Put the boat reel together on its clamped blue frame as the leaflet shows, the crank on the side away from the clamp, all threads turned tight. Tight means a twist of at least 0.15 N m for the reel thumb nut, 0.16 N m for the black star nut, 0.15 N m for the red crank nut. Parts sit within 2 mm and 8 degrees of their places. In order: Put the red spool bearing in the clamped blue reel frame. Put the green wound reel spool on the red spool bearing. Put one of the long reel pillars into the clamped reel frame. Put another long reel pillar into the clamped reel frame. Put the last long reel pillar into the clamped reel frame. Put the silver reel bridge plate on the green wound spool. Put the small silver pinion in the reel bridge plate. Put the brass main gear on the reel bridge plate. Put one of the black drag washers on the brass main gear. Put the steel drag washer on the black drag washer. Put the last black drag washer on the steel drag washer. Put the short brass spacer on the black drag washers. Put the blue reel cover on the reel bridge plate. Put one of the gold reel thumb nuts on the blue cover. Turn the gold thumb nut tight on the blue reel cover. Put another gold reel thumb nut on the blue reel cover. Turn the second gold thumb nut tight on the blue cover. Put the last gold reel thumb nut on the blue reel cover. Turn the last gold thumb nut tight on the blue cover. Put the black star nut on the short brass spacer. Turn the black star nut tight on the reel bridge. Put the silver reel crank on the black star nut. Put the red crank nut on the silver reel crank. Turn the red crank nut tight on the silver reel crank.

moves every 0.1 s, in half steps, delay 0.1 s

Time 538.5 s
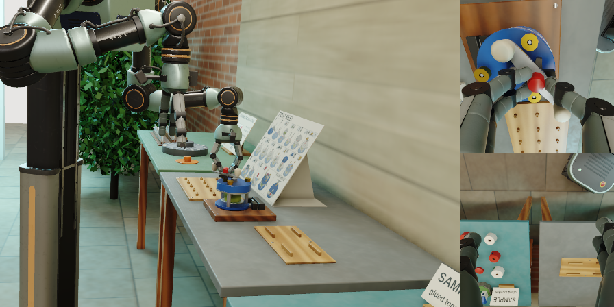C510 R473542534503600500470501595126t500425646i512574647m488574647e397506519 L501590693500600501402500482013t500517645i512486646m488486647e425538714

L498498501500398500500i500497500
L500498500499394498500m500498500
L500498500499394498500i500498500m500498500
L500500500500394500500i500499500
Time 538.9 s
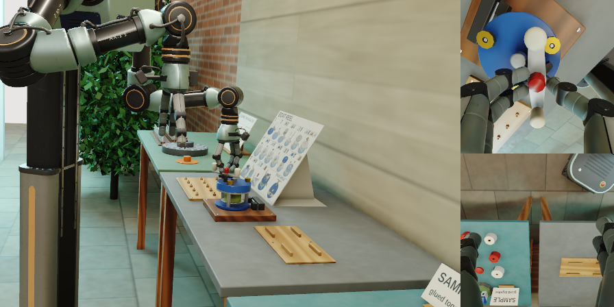C510 R473542534503600500470501595126t500425646i512574647m488574647e397506519 L502590693500600500438500421019t500519645i512483647m488483647e425538714

L500500500500396500500
L500498500500402500500t500496500i500504500m500505500
L498498501500444500500t500495500i500505500
L498498501500496500500i500505500m500506500
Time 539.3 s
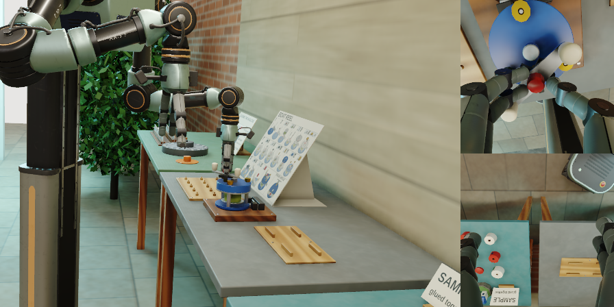C510 R473542534503600500470501595126t500425646i512574647m488574647e397506519 L502590693500600500503500400017t500518645i512484647m488484647e425538713

L497500503499548498500t500500499i500505500m500501500
L497500503499584498500t500499499i500501499m500502499
L497500503500602500500t500495498i500503499m500504498
L497498503500608500500t500491498i500504498m500506498
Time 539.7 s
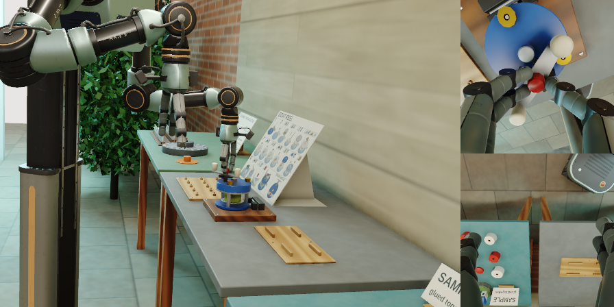C510 R473542534503600500470501595126t500425646i512574647m488574647e397506519 L502590693500600500466500406014t500517645i512486647m488486647e425538714

L497498503500606500500t500490497i500507498m500506498
L497498503500604500500m500506498
L498498504500606500500t500494498i500505498m500504499
L498498504500600500500
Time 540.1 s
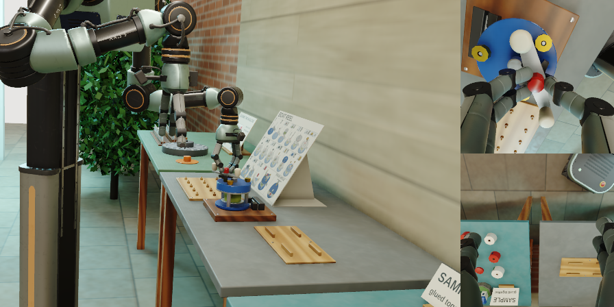C510 R473542534503600500470501595126t500425646i512574647m488574647e397506519 L501590693500600500410500456011t500515645i512487647m488487647e425538714

L498498504500564500500t500493497i500505498m500505498
Lt500494497i500504498m500504498
hold
L498498504500500500500t500494498
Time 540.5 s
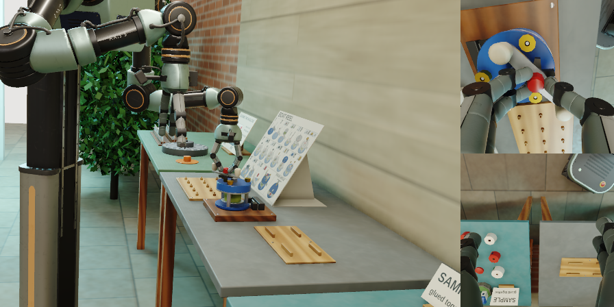C510 R473542534503600500470501595126t500425646i512574647m488574647e397506519 L501590693500600500400500492012t500516645i512487646m488487646e425538714

Lt500495499i500503499m500503499
L500498503500492500500t500498500i500501500m500501500
L498498501500480500500t500501500i500499500m500499500
L498498501500446500500t500502500i500498500m500498500
L498498501500414500500t500503500i500497500m500497500
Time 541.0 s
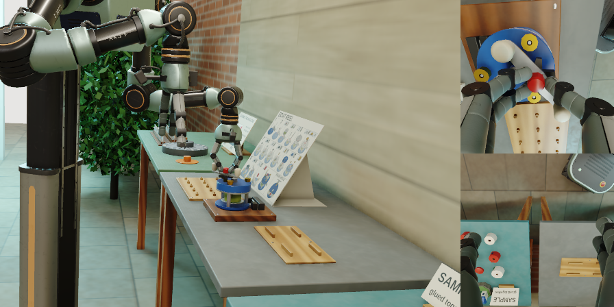C510 R473542534503600500470501595126t500425646i512574647m488574647e397506519 L501590693500600500402500482014t500517646i512486647m488486647e425538714

L500500500500398500500
L500500500500394500500
L500498500500394500500t500500499i500498500m500498500
L498498501500396500500
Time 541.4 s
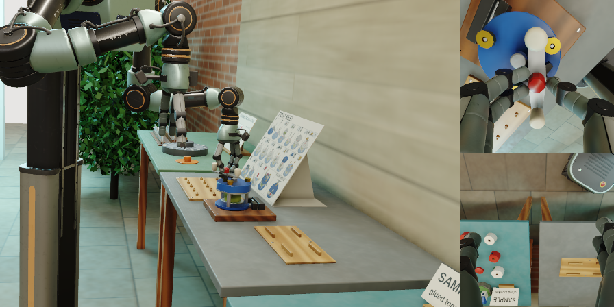C510 R473542534503600500470501595126t500425646i512574647m488574647e397506519 L502590693500600500438500422019t500519646i512483647m488483647e425538714

L498498501499394498500
L500500500499402498500t500496500i500505500m500505500
L498498501500444500500
L498498501500494500500i500505500m500505500
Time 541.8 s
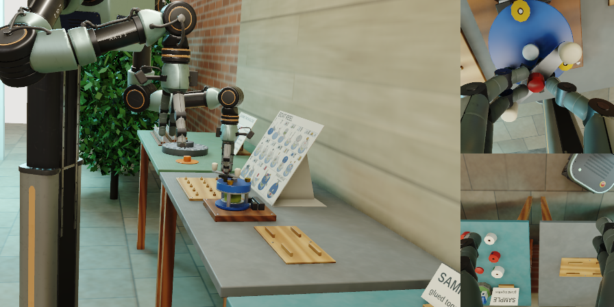C510 R473542534503600500470501595126t500425646i512574647m488574647e397506519 L502590693500600500503500400016t500517645i512484647m488484647e425538714

L498498501500548500500t500501500i500505500m500506500
L497500503500586500500t500498499i500502499m500502499
L497500503500602500500t500495498i500504498m500504498
L497500503500604500500t500491497i500506497m500504497
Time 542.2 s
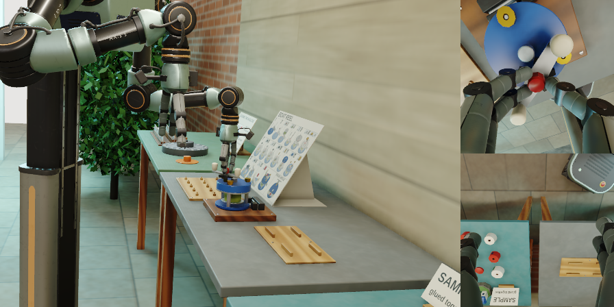C510 R473542534503600500470501595126t500425646i512574647m488574647e397506519 L502590693500600500465500406013t500517645i512486647m488487647e425538714

L497498503500606500500m500504498
L497498503500608500500
L497498503500604500500t500492497i500506498m500505499
L497498503500598500500t500494498i500505498m500504499
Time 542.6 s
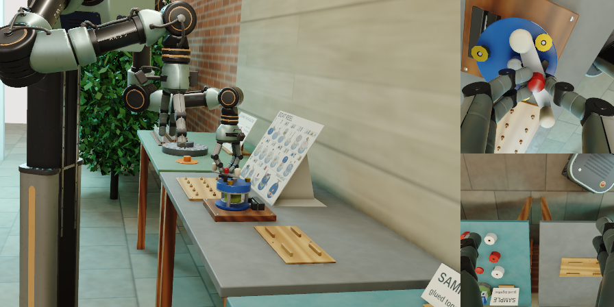C510 R473542534503600500470501595126t500425646i512574647m488574647e397506519 L501590693500600500410500456011t500516645i512487646m488488646e425538714

Lt500498499i500502499m500501499
L498498501500506500500t500501500i500499500m500499500
L498498501500452500500t500503500i500498500m500498500
L498498501499416498500t500503500i500498500m500498500
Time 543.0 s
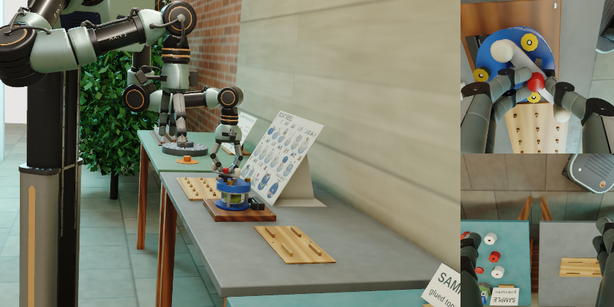C510 R473542534503600500470501595126t500425646i512574647m488574647e397506519 L501590693500600501402500482014t500517645i512486647m488486647e425538714

L500498500499396498500i500498500
L500498500500394500500
L500500500500394500500t500499500
L500500500500394500500t500499500i500499500m500498500
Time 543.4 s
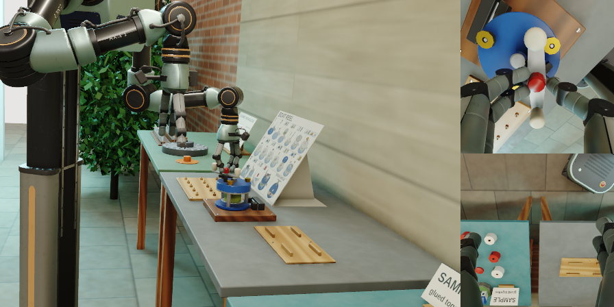C510 R473542534503600500470501595126t500425646i512574647m488574647e397506519 L502590693500600500438500422018t500519645i512484647m488485647e425538714

L498500501500394500500i500499500
L498498501500404500500t500497500i500505500m500504500
L498498501500442500500t500496500
L498498501500494500500t500496500m500505500
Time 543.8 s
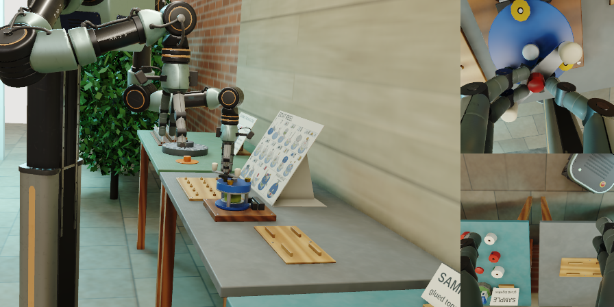C510 R473542534503600500470501595126t500425646i512574647m488574647e397506519 L502590693500600500503500400015t500517645i512485647m488485647e425538713

L498498501499548498500t500499500i500501500m500501500
L498498501499586498500t500497498i500503498m500503498
L497498503500604500500t500494497i500506497m500505497
L497500503500606500500t500491497i500508497m500506498
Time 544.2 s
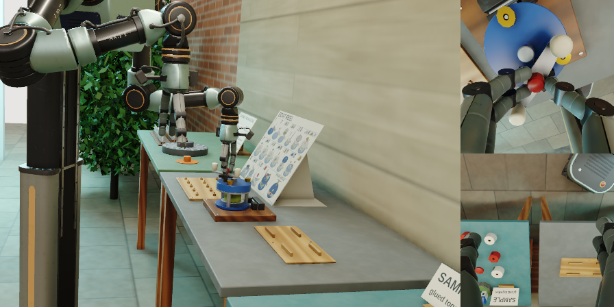C510 R473542534503600500470501595126t500425646i512574647m488574647e397506519 L502590693500600500464500407013t500516645i512486647m488487647e425538714

L497498503500604500500t500492497i500506498
L497498503500606500500m500505498
L498498504500606500500
L498498504500596500500t500494498i500504499m500504499
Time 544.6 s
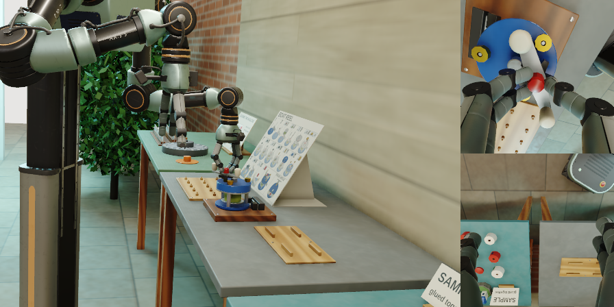C510 R473542534503600500470501595126t500425646i512574647m488574647e397506519 L501590693500600500411500455011t500516645i512487646m488487646e425538714

L498498504500558500500t500498500i500501500m500501500
L497498503500504500500t500501500i500499500m500499500
L498498501500452500500t500502500i500498500m500498500
L498498501500414500500t500503500i500497500m500497500
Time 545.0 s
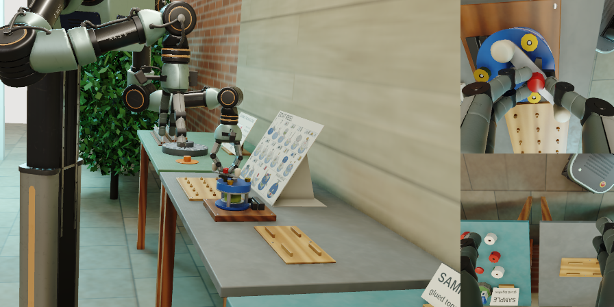C510 R473542534503600500470501595126t500425646i512574647m488574647e397506519 L501590693500600500402500482014t500517646i512486647m488486647e425538714

L500498500500396500500
L500500500500392500500m500498500
L500500500500396500500t500500499i500498500m500498500
L500498500499396498500t500499500
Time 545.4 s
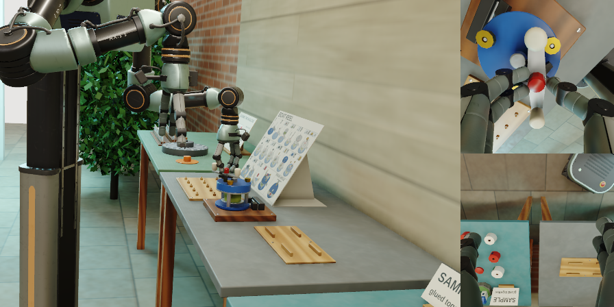C510 R473542534503600500470501595126t500425646i512574647m488574647e397506519 L502590693500600500438500421019t500519646i512483647m488483647e425538714

L500498500499394498500t500499500
L498500501500402500500t500497501i500505500m500505500
L498500501500444500500t500495500
L498498501500496500500t500495500i500506500m500505500
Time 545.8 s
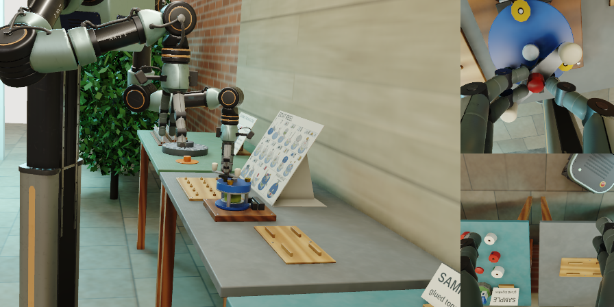C510 R473542534503600500470501595126t500425646i512574647m488574647e397506519 L502590693500600500503500400016t500517646i512484647m488484647e425538714

L497498503500548500500t500499500i500506500m500501500
L497498503500586500500t500497499i500503499m500503499
L497498503500604500500t500494497i500505497m500505498
L497500503500604500500t500490496i500506497m500507497
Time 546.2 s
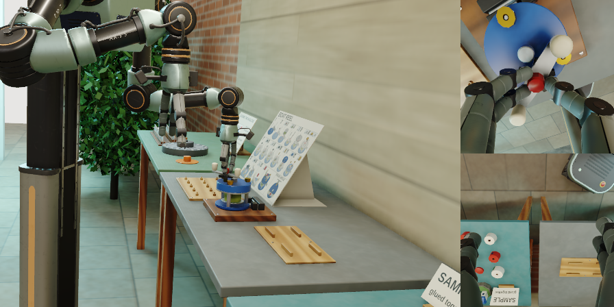C510 R473542534503600500470501595126t500425646i512574647m488574647e397506519 L502590693500600500465500406013t500516646i512487648m488486647e425538714

L497500503500606500500t500490496i500507497
L495498504500604500500
L497498505500608500500
L498498504500598500500t500493497i500505498m500505498
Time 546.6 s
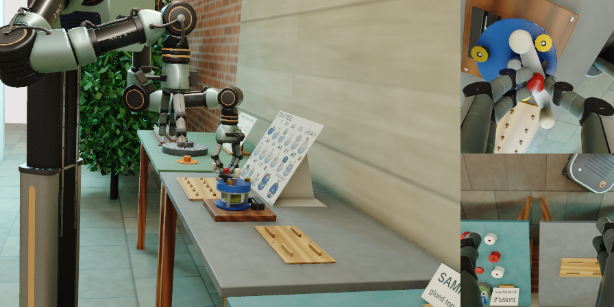C510 R473542534503600500470501595126t500425646i512574647m488574647e397506519 L501591693500600500411500455011t500515646i512487647m488487646e425538714

L498498504500558500500t500498499i500502499m500502499
L498498504500506500500t500501500i500499500m500499500
L498498501500452500500t500502500i500498500m500498500
L498498501500414500500t500503500i500497500m500497500
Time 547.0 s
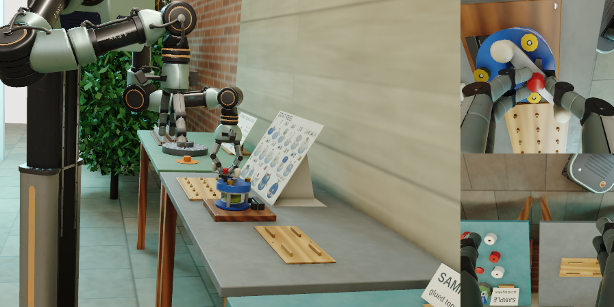C510 R473542534503600500470501595126t500425646i512574647m488574647e397506518 L501591693500600500402500482013t500517646i512486647m488486647e425538714

L500498500500396500500t500503500i500497500m500497500
L500498500500394500500
L500498500499394498500t500501500i500498500
L500498500499394498500m500499500
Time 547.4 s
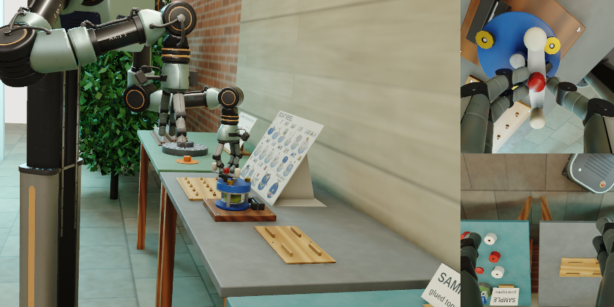C510 R473542534503600500470501595126t500425646i512574647m488574647e397506519 L502590693500600500438500422019t500520646i512483647m488483647e425538713

L498500501500394500500
L498500501500404500500t500495500i500505500m500504500
L498498501500444500500t500494500m500505500
L498498501500494500500i500506500m500505500
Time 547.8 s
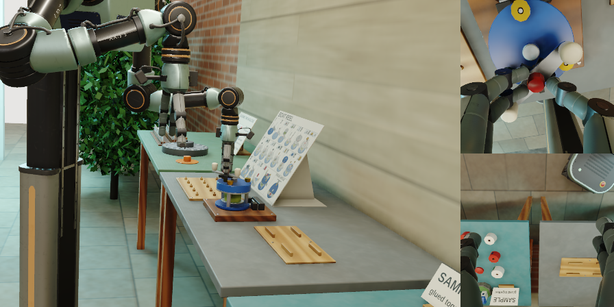C510 R473542534503600500470501595126t500425646i512574647m488574647e397506519 L502590693500600500503500400017t500518646i512484647m488484647e425538713

L498498501500548500500t500499500i500506500m500505500
L497500503500584500500t500496498i500502499m500502499
L497500503500602500500t500493497i500504498m500504498
L497500503500606500500t500489495i500506496m500505497
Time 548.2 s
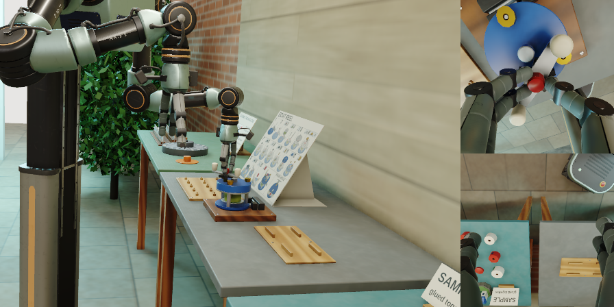C510 R473542534503600500470501595126t500425646i512574647m488574647e397506519 L502590693500600500465500406012t500516646i512487647m488487647e425538713

L497498503500606500500t500490496i500507497
L497498503500608500500m500505498
L498498504498604501500
L498498504498600501500
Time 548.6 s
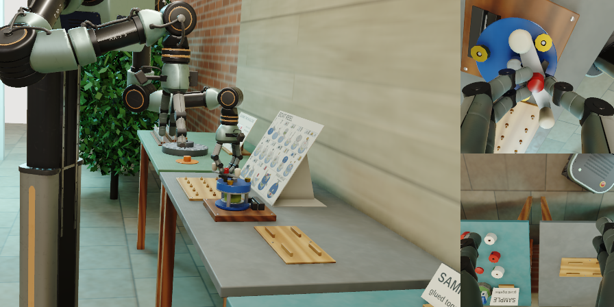C510 R473542534503600500470501595126t500425646i512574647m488574647e397506519 L501591693500600501410500456011t500515645i512487646m488487646e425538713

L498496504499564498500
L500496503499526498500
L500498503500504500500
hold
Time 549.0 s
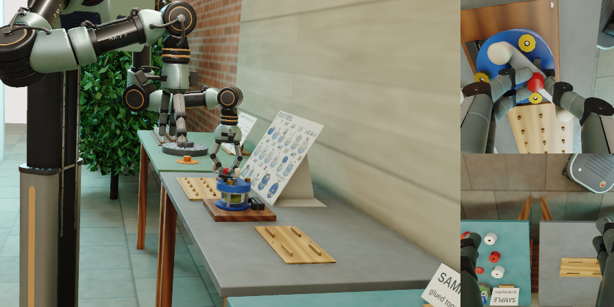C510 R473542534503600500470501595126t500425646i512574647m488574647e397506519 L501591693500600500400500492011t500515645i512487647m488487646e424538714

hold
L498498501500492500500t500493498i500506498m500504499
L498496501500478500500t500498499i500502499m500501499
L498496501500446500500t500501500i500499500m500499500
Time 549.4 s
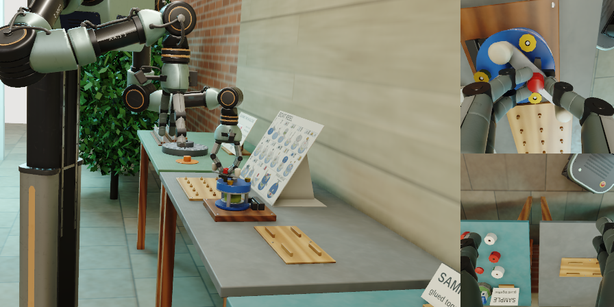C510 R473542534503600500470501595126t500425646i512574647m488574647e397506519 L501591693500600500401500488011t500515646i512487647m488487646e425538714

L498498501500416500500t500502500i500497500m500498500
L498498501500400500500t500503500i500496500m500497500
L500498500500394500500
L500500500500394500500
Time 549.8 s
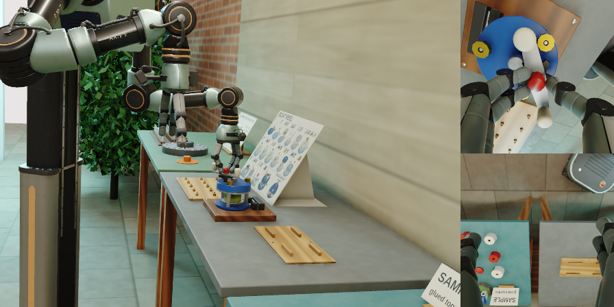C510 R473542534503600500470501595126t500425646i512574647m488574647e397506519 L501590693500600500424500435017t500518646i512484647m488484646e425538714

L500500500500392500500
L500500500499392498500i500499500m500499500
L498498501499402498500t500495500i500504500m500503500
L497498503500446500500t500494500i500505500m500504500
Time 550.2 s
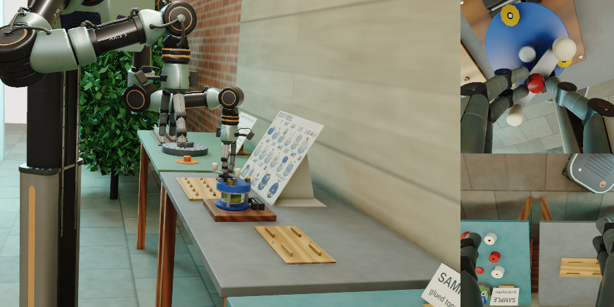C510 R473542534503600500470501595126t500425646i512574647m488574647e397506519 L502591693500600500490500400019t500519646i512482647m488483646e425538714

L498498501500496500500t500494500i500505500
L498500501500548500500t500499499i500505500m500504500
L497500503500584500500t500497499i500501500m500501500
L497500503500604500500t500494497i500504498m500503498
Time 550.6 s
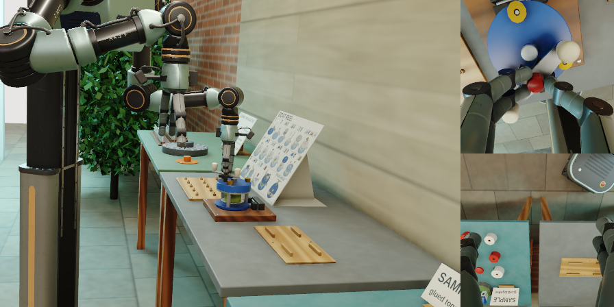C510 R473542534503600500470501595126t500425646i512574647m488574647e397506519 L502590693500600500484500401013t500516646i512486647m488486647e425538714

L497498503500608500500t500490496i500506497m500504498
L497498503500606500500t500489496i500507497m500505498
L497498503500604500500
L498498504500606500500t500491497i500505498
